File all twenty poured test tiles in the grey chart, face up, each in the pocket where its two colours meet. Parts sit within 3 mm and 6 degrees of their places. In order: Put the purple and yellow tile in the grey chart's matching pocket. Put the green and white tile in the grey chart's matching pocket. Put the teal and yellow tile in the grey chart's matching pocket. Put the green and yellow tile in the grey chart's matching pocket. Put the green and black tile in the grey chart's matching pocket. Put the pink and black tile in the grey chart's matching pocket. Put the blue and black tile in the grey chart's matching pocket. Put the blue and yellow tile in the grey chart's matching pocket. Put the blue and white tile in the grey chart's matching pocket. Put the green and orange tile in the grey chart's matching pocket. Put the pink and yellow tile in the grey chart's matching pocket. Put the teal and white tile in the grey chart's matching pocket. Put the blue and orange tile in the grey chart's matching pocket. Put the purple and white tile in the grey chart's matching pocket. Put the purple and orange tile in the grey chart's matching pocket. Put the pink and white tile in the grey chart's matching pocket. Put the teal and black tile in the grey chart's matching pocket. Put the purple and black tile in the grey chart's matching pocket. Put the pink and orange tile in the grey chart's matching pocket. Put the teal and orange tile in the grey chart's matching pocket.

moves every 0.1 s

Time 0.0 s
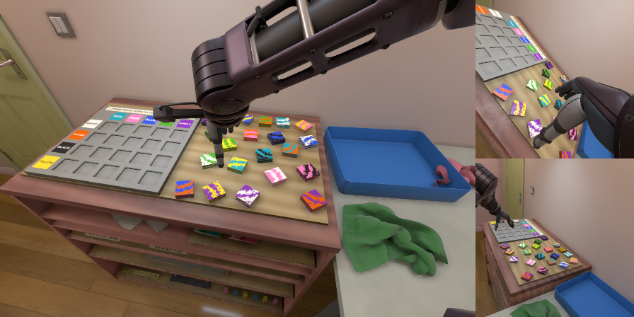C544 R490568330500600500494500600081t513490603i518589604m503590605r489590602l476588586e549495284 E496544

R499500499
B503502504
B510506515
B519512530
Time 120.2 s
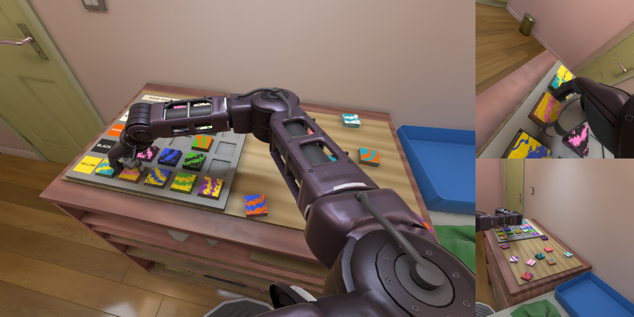C550 R427614336500600500403500522049t513507605i520569605m505569605r492536547l482535542e516564330 E469550

Rt500496500i500504500m500505500
R499501499t500494500i500508500m500508500r500499502l500499502
R500498499t500493500i500508500m500508500r500499503
R500491499i500507500m500507501r500497504l501498505
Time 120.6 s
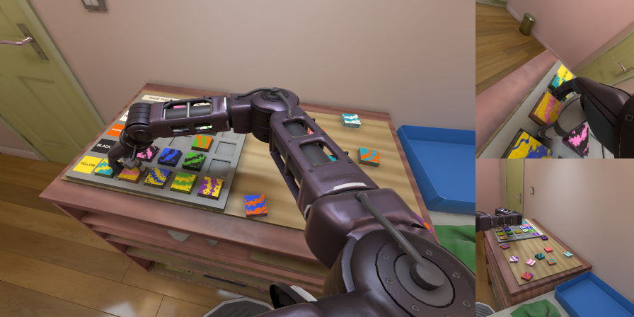C550 R427614335500600500403500522063t513501605i520577605m505576605r492535549l481534544e516563330 E469550

R502483500t500499500i500502500m500506500r500499505l500499503
R515479504500504500500t500502500i500499500m500501500
R532480510500508500500i500498500m500498500r500499503l500500501e530484506
R548484516500512500500i500498500m500497500r500500502l501500501e547488505
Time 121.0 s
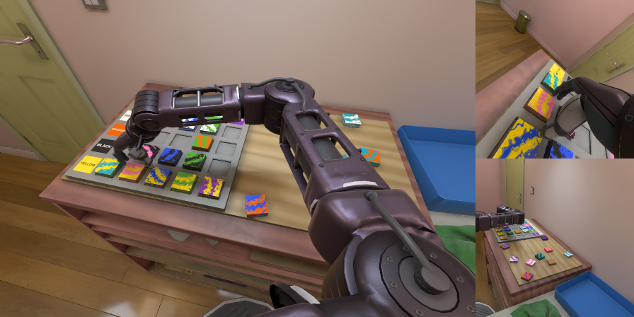C550 R435606338500600500404500529063t513502605i520577605m505578605r492533554l482533547e522559331 E469550

R556488518500513500500r500500502e552492502
R559492519500514500500l501499502e556496498
R558495518500515499500e553494495
R558495519500515499500
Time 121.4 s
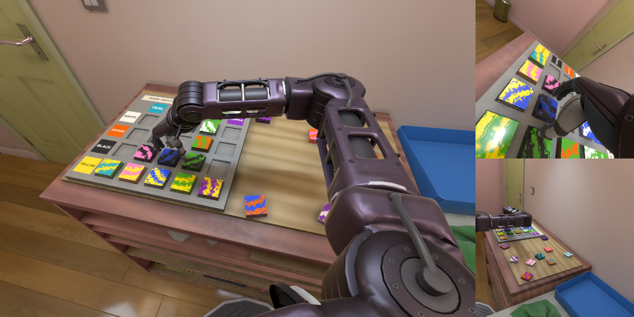C550 R457604346500600500412500547061t513502605i520576605m505576605r492534555l483532549e542557330 E469549

R559496519500515499500l500500501
R559496520500514500500
R560498520500515500500
R559498520500515500500
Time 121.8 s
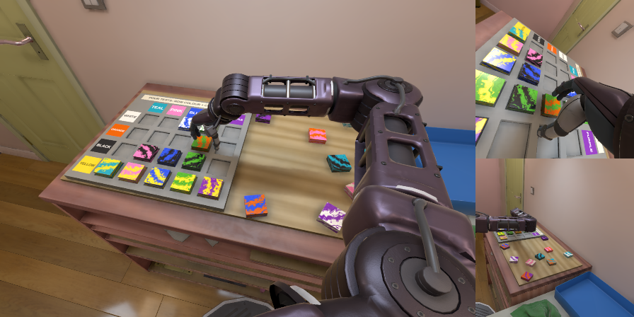C550 R480602354499600500423499563061t513502605i520576605m505576605r492534555l482532550e562556325 E469550

R558498519500515499500
R558498519500514499500
R558499519500514499500
R559499519500515500500
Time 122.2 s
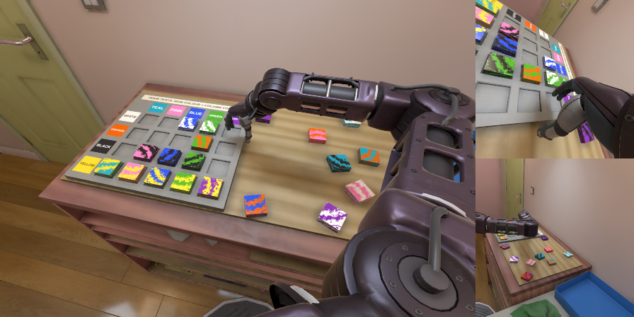C550 R503602361500600500436500577061t513502605i520576605m505576605r492534555l482532550e577555316 E469550

R560500520500515500500
R559500520500515500500
R559500520500515499500
R559500520500515499500
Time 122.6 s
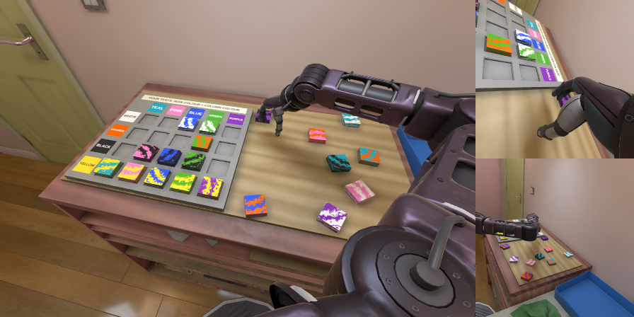C550 R526602369500600500453500588061t513502605i520576605m505576605r492534555l482532550e587554306 E469550

R559501520500514499500
R559501520500514500500
R559501520500515500500
R558502520501515500500
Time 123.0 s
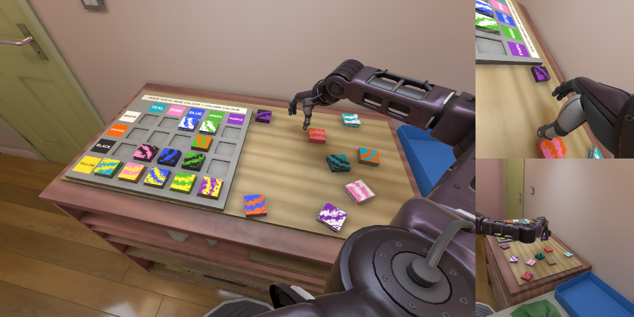C550 R549603377499600500471500596061t513502605i520576605m505576605r492534555l482532550e593553299 E469550

R559502520501515499500
R559503520500515499500
R559503520500515499500
R558505520500515499500
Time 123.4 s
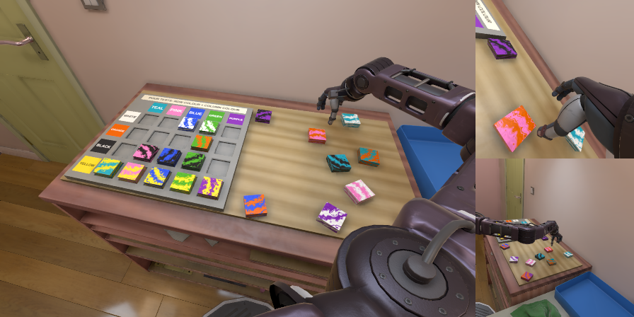C550 R572604384500600500490500599061t513502605i520576605m505576605r492534555l482532550e594552297 E469550

R556505519501514499500
R551506517500513500500
R545507515501511500500
R535507513501509499500
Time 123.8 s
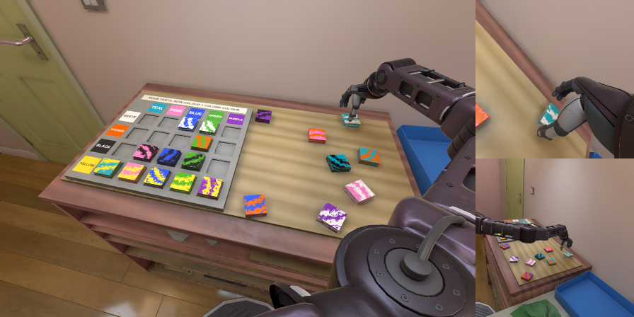C550 R591607391499600500506500600061t513502605i520576605m505576605r492534555l482532550e592554300 E469550

R527507509500507499500
R516507506500505499500
R509506503
hold
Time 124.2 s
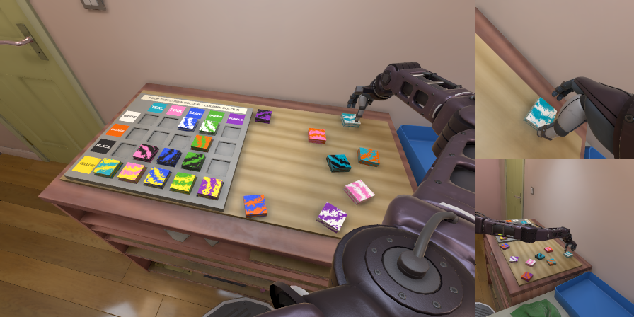C550 R598609393500600500512500599061t513502605i520576605m505576605r492534555l482532550e589555304 E469550

R500501499
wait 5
R498499499
hold
hold
hold
